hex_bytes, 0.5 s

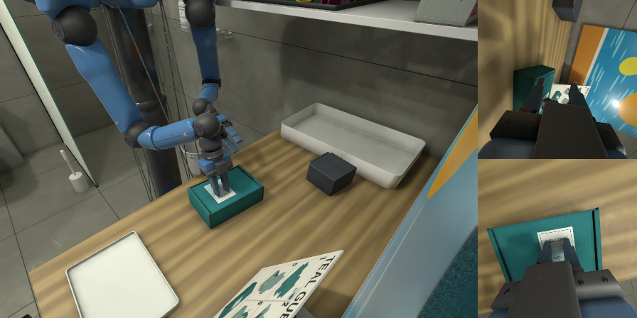R -60 584 578, 15 97 -21, -81 0 -59, 26. L -12 530 759, 63 35 -69, 23 -94 -26, 50. Base. Camera 668, 0 62 79, 100 0 0

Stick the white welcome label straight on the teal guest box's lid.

77C7FB763800800800B92A0B8A67C48EA8D578E77F800800800
